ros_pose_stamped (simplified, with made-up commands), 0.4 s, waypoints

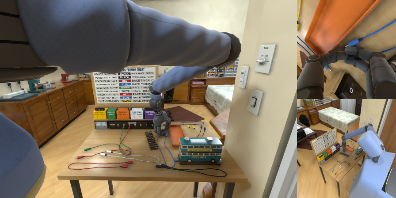R 749 -571 12, 20 -27 -94, -56 75 -34, 0, tips 0 -9 157, 15 6 159, -15 4 158. Base. Camera -122 -425 556, 95 -4 -31, -5 -100 -2
pose: {position: {x: 0.7492, y: -0.5706, z: 0.0121}, orientation: {x: -0.309, y: 0.935, z: -0.164, w: 0.055}}
gripper: {position: 0.0000}
thumb: {thumb_x: 0.0000, thumb_y: -0.0091, thumb_z: 0.1575}
index: {index_x: 0.0152, index_y: 0.0055, index_z: 0.1591}
middle: {middle_x: -0.0152, middle_y: 0.0038, middle_z: 0.1585}
base: {forward: 0.0000, left: 0.0000, turn_left: 0.000}

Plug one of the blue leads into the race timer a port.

pose: {position: {x: 0.7314, y: -0.5653, z: 0.0112}, orientation: {x: -0.238, y: 0.955, z: -0.170, w: 0.041}}
thumb: {thumb_x: 0.0000, thumb_y: -0.0075, thumb_z: 0.1575}
index: {index_x: 0.0152, index_y: 0.0052, index_z: 0.1590}
middle: {middle_x: -0.0152, middle_y: 0.0049, middle_z: 0.1595}
base: {forward: -0.0001, left: 0.0000, turn_left: 0.000}
